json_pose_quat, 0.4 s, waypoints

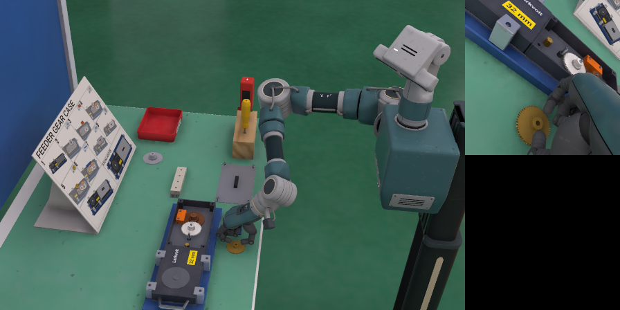R 468 85 11, 1 0 -100, 100 -1 1, 13, tips 17 27 106, 17 67 108, 7 43 74, -10 40 66, -21 39 59. Base. Camera 386 1287 1236, 7 -79 -60, -99 -11 3
{"arm": {"position": [0.468, 0.085, 0.011], "rotation": [0.003, 0.709, 0.705, 0.002], "gripper": 0.013, "thumb": [0.017, 0.027, 0.106], "index": [0.017, 0.067, 0.108], "middle": [0.007, 0.043, 0.074], "ring": [-0.010, 0.040, 0.066], "little": [-0.021, 0.039, 0.059]}, "base": [0.000, 0.000, 0.000]}

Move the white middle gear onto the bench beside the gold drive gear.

{"arm": {"position": [0.475, 0.084, 0.059], "rotation": [0.003, 0.709, 0.705, 0.001], "index": [0.017, 0.068, 0.108], "middle": [0.007, 0.043, 0.075]}}
